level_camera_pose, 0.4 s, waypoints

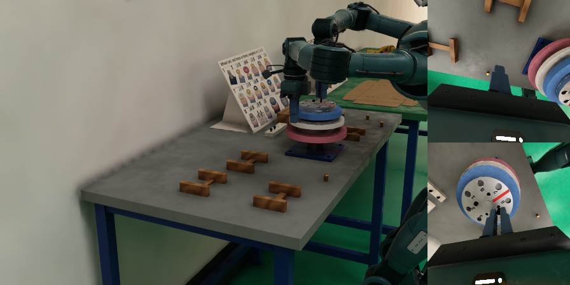R 337 413 1729, -1 100 0, 64 0 -77, 9. L 228 448 1570, 0 100 -1, 48 1 88, 0. Base. Camera 620, -1 31 95, 100 3 0
R584603682499600500564500423009 L557612643500600499548501588000 B500500500

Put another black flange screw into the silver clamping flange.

R584605682499600500564500423000 L557612643500600499548501588001
